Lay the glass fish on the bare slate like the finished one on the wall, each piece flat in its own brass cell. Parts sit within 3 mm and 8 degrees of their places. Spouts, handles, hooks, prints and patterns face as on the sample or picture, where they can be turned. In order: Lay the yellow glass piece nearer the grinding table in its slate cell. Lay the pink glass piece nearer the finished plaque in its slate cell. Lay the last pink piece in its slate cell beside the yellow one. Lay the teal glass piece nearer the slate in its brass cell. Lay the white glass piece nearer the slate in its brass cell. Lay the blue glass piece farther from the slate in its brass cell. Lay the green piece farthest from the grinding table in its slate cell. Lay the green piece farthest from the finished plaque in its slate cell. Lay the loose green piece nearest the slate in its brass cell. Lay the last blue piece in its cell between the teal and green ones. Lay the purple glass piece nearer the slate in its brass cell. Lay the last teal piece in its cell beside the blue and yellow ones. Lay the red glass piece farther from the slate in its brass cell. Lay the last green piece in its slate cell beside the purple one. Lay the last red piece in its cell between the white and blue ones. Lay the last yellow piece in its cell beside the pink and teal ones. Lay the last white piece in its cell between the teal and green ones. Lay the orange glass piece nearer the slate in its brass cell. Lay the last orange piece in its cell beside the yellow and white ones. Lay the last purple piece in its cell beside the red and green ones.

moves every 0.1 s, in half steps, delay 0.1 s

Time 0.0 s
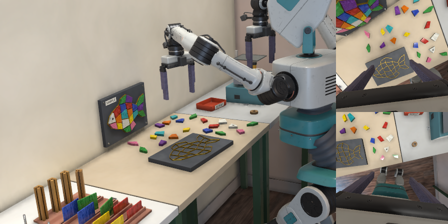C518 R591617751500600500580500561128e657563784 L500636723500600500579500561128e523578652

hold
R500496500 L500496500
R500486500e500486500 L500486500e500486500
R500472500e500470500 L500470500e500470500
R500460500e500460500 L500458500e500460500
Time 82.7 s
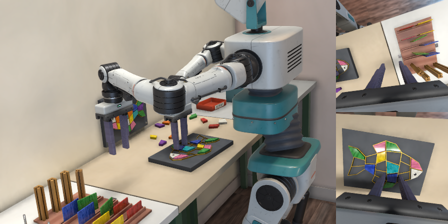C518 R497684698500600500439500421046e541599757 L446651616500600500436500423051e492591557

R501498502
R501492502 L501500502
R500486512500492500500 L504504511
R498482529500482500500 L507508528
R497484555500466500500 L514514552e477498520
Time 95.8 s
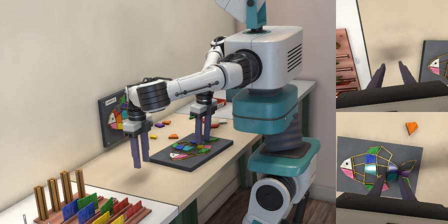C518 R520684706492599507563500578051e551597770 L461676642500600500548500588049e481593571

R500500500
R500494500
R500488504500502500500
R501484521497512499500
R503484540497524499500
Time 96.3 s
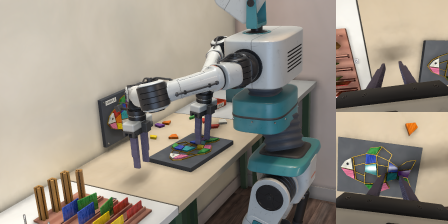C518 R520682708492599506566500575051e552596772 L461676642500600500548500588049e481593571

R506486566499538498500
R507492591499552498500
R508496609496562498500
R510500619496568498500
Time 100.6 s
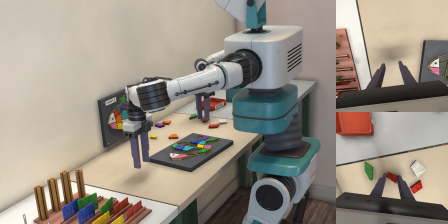C518 R527686795499600501563501422040e599597794 L461676642500600500548500588049e481592571

R492456470499512498500
R486458445499520498500
R480472419499530498500
R473486400500538500500
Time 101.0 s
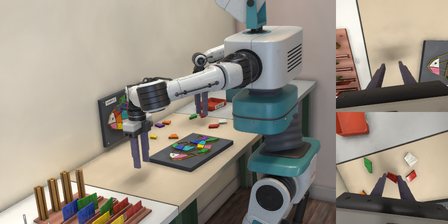C518 R524679781500600501548500412040e597594794 L461676642500600500548500588049e481593571

R468494387500544500500
R467500378497548499500
R468500375497548499500e428506480
R468500375498548501500e418502472
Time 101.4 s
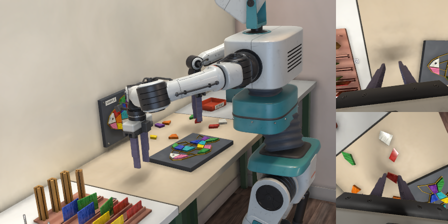C518 R517679755501600500515500401040e583595791 L461676642500600500548500588049e481593571

R468500375500548500500e417510465
R466500376498548501500e414516456
R466500376498548501500e414516449 Le500492500
R469500381498546501500e417512442
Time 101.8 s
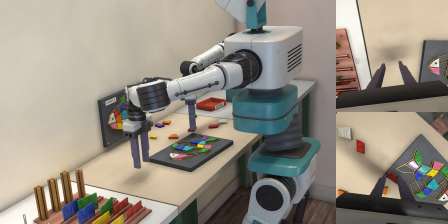C518 R509679727500600500479500402040e564597781 L461676642500600500548500588049e481592571

R471500392498542501500e428516440
R475500410498536501500e444514447
R482502430498528501500
R488504452498520501500
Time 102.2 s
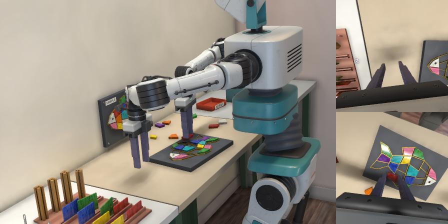C518 R505679709500600500456500410040e551600770 L461676642500600500548500588049e480591571

R493506472500512500500
R496508486500506500500
R499508494
R499506498
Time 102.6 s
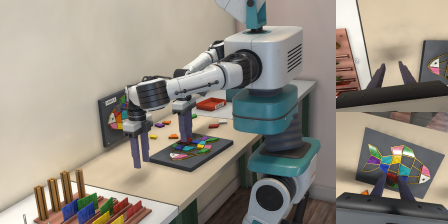C518 R504681706500600500452500412040e548601766 L461676642500600500548500588049e480591571

R500506500
R500504500
hold
hold
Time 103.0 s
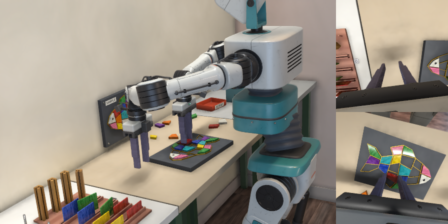C518 R504681706500600500453500412040e548602766 L461676642500600500548500588049e480591571

hold
R500504500500502500500
R502510499
R502512499
R500510500
R500506500
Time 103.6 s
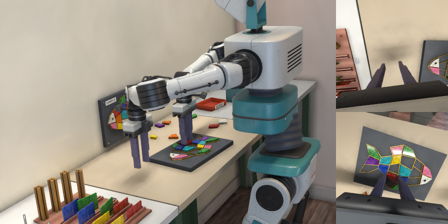C518 R504683706500600500452500412040e548603766 L461676642500600500548500588049e480591571

R500504500
hold
hold
hold
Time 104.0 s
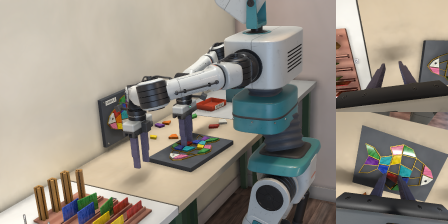C518 R504684706500600500452500412040e548603766 L461676642500600500548500588049e480591571

R500500500500500500510
R500500500500500500508
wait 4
R500498500
R501492502
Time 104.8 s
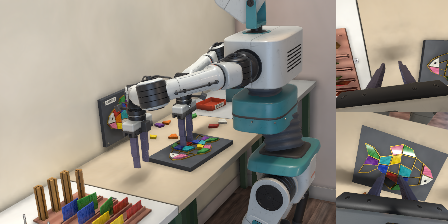C518 R504684706500600500452500412048e548603766 L461676642500600500548500588049e480591571

R501486513500496500500
R503482528500486500500
R506484554500474500500
R509490583500462500500
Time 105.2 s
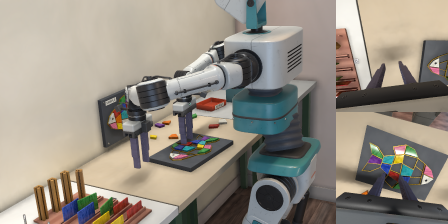C518 R505681710500600500458500409048e552601771 L461676642500600500548500588049e480591571

R512494607500454500500
R514498619500446500500
R514500626500442500500
R516500630500440500500
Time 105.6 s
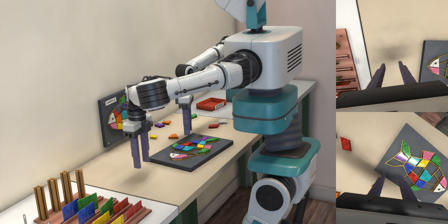C518 R508680737500600499499499400048e566598783 L461676642500600500548500588049e480591571

R514500631502440499500
R515500628503440501500e558486528
R513500629503440501500e556482525
R514500631500440500500
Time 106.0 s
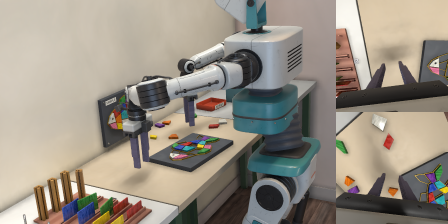C518 R511680766500600500542500409048e580595790 L461676642500600500548500588049e480592571

R516500630500440500500
R515500628503438501500
R514500622503442501500
R511500614502448499500
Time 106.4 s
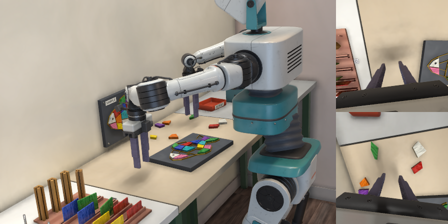C518 R514680794500600499577500436048e588595792 L461676642500600500548500588049e481592571

R510502596502454499500
R509506571502464499500
R506510550503476501500
R504516530501484502500
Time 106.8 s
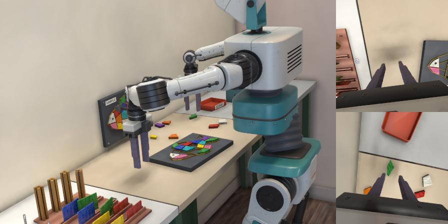C518 R516681810500600500591500459048e587596792 L461676642500600500548500588049e481592571

R500518516
R500518507502496499500
R499516503502498499500
R500512500
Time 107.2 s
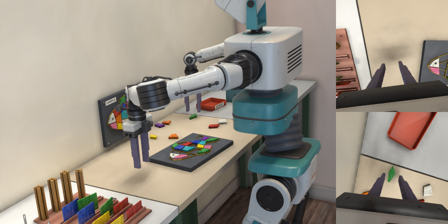C518 R516684813500600500593500463048e586598792 L461676642500600500548500588049e481592571

R500506500
R500504500
hold
hold
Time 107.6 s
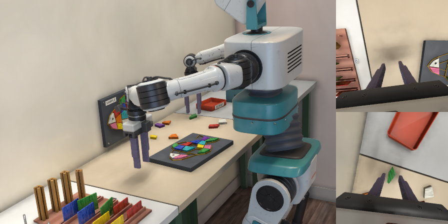C518 R516686813500600500593500463048e586598791 L461676642500600500548500588049e481592571

hold
R500506500500500500491
R500512500500498500500
R500514500
R500514500
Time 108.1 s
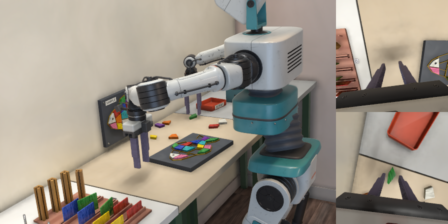C518 R516688813500600500593500463039e585599791 L461676642500600500548500588049e480592571

R500510500
R500506500
hold
hold
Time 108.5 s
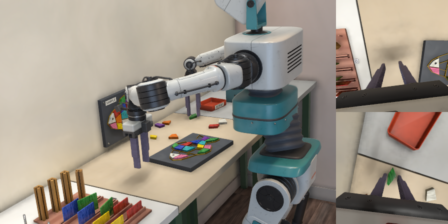C518 R516690813500600500593500463039e585600791 L461676642500600500548500588049e481592571

hold
R500500500500500500484
hold
hold
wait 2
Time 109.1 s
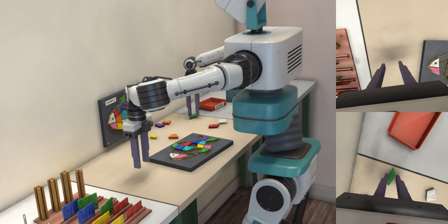C518 R516690813500600500593500463029e585600791 L461676642500600500548500588049e481592571

hold
R500492500500500500494
R500478500
R500464488500498500500
R502456471500496500500
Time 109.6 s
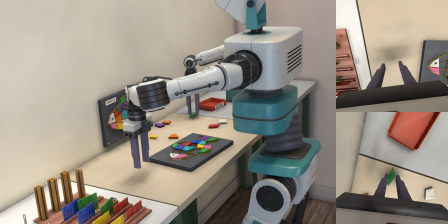C518 R516684811500600500593500464028e586598792 L461676642500600500548500588049e480592571

R502458448500492500500e520472507
R504472421498490501500
R503486398498486501500
R505496383499484498500
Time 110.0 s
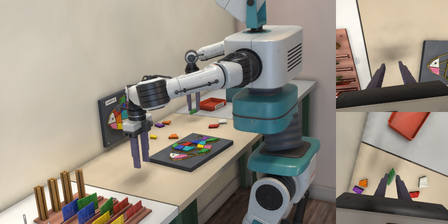C518 R517679796499600500596501471028e591594793 L461676642500600500548500588049e480591571

R504498377499484498500
R505500374497484499500
R505502374497482499500
R505502374499482498500e459498489
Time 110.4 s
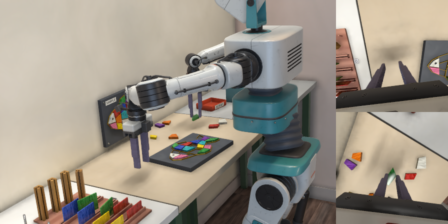C518 R518679769499600500599501484028e588594792 L461676642500600500548500588049e480591571

R505500374499482498500
R503498375498484501500
R504500381498484501500
R504500393499484498500
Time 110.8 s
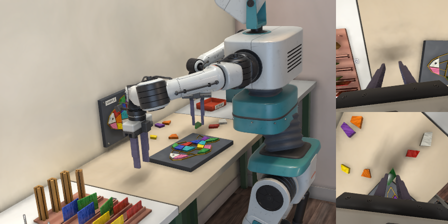C518 R519679742499600500600501496028e576595788 L461676642500600500548500588049e480591571

R503500410499488498500
R502502429498490501500
R501504451498492501500
R502506471
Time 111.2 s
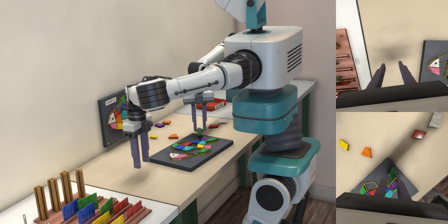C518 R519679726500600500600500505028e566597783 L461676642500600500548500588049e480591571

R501508486
R500508493
R501506497
R500504500
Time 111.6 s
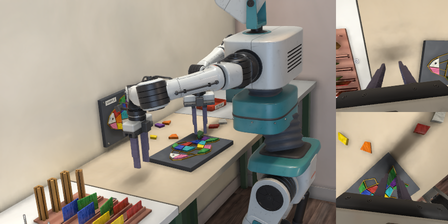C518 R520681724500600500600500505028e565598782 L461676642500600500548500588049e480591571

hold
R498502501
hold
R500500500
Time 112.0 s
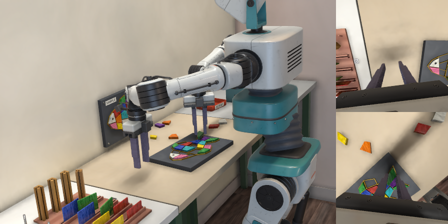C518 R519681724500600500600500505028e565598782 L461676642500600500548500588049e480591571

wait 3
R500504500500498500500
R502510499
R501512497
R499510498
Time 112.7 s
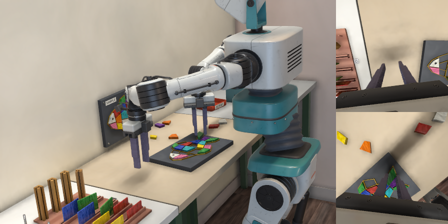C518 R520683724500600500600500506028e565599782 L461676642500600500548500588049e480591571

R500508500
hold
R500502500
hold
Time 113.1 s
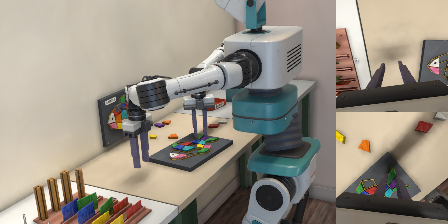C518 R520684724500600500600500506028e565600782 L461676642500600500548500588049e480591571

hold
hold
R500500500500500500526
hold
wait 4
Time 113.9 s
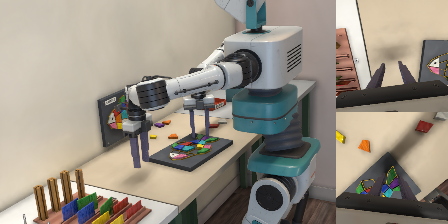C518 R520684724500600500600500506054e565600782 L461676642500600500548500588049e480591571

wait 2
R500496500
R501492502
R504486511500504500500
R510482529500508500500
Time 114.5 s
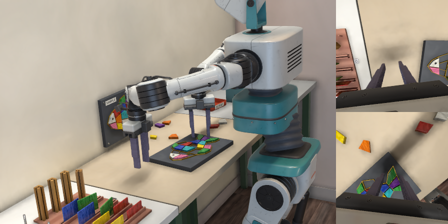C518 R520682725500600500600500505054e566599782 L461676642500600500548500588049e480591571

R520484553500514500500e543480526
R530490578502522499500
R537496599500528500500
R544500614499532498500
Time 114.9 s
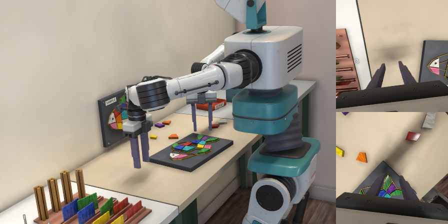C518 R526680740500600500599500489054e580595790 L461676642500600500548500588049e480591571

R545500615499532498500
R541500608502530499500
R533502592502524499500
R525504571502518499500
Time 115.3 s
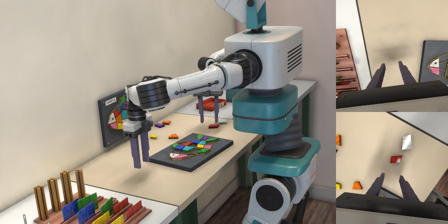C518 R535680763500600500595500468054e601594794 L461676642500600500548500588049e480591571

R518510547502514499500
R512516528502508499500
R505518516500504500500
R501518509e497500499
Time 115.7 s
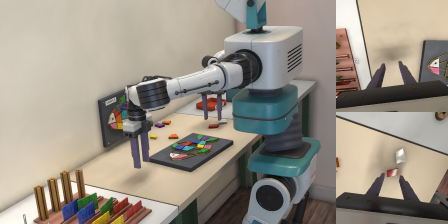C518 R537683771500600500592499461054e606595795 L461676642500600500548500588049e480591571

R501516502
R500512500
R500508500
hold
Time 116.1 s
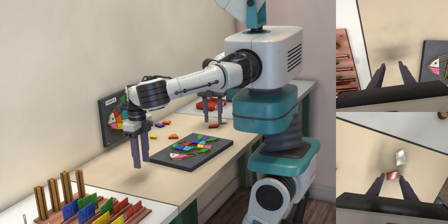C518 R537686771500600500592500461054e605595795 L461676642500600500548500588049e480591571

hold
hold
R500506500
R501512502
R501516502
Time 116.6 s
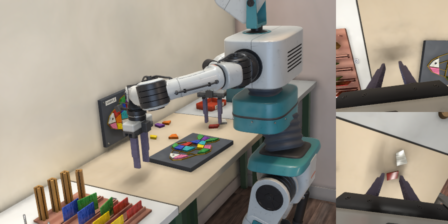C518 R537687771500600500592500461054e605596795 L461676642500600500548500588049e480591571

R500514500
R500510500
R500506500
hold
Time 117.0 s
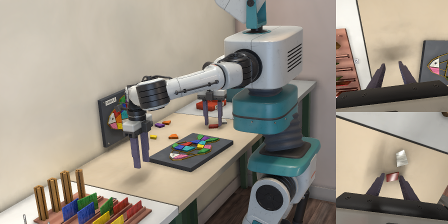C518 R537689771500600500592500461054e605596794 L461676642500600500548500588049e480591571

hold
hold
R500500500501502502484
hold
R500500500500500500500
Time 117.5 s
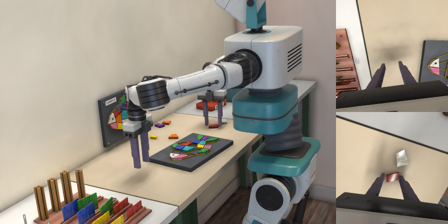C518 R537689772500600500592501460054e605596794 L461676642500600500548500588049e480591571

hold
hold
hold
R500492500
